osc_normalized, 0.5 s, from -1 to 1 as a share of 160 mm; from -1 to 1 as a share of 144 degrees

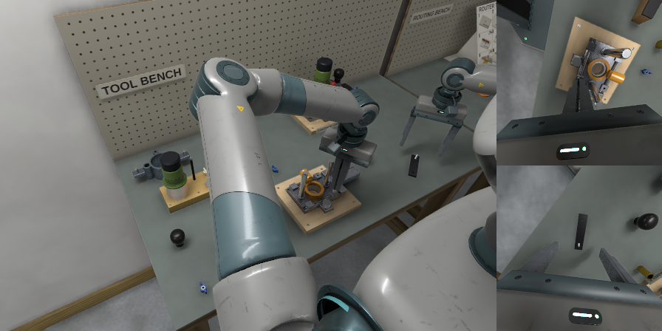R 441 -559 62, -1 0 -100, 82 58 -1, 104. L 441 -204 74, -1 -1 -100, 88 47 -1, 4. Base. Camera 38 310 761, 61 -34 -71, -49 -87 0

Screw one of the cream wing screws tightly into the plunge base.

[0.000, 0.000, 0.000, 0.000, 0.000, 0.000, -0.63, 0.004, 0.001, 0.002, 0.002, 0.000, -0.403, 1.00, 0.000, 0.000, 0.000]
